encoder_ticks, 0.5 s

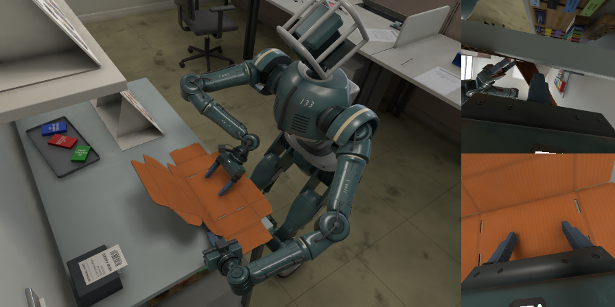R joints 86 16 -115 124 32 -92 120, 405 -34 18, 69 -2 -72, -3 -100 0, 90. L joints 60 35 -68 48 140 -83 78, 542 156 31, -14 -93 -33, 99 -15 1, 0. Torso joints 325. Base. Camera 877 647 983, -44 -57 -70, -82 56 7
3028,2229,738,3463,2414,1001,3419,90,2729,2441,1279,2599,3646,1101,2938,0,325,0,0,2048

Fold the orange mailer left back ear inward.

3023,2232,734,3455,2421,1021,3411,90,2649,2649,1265,3065,3648,1471,3115,0,323,0,0,2048
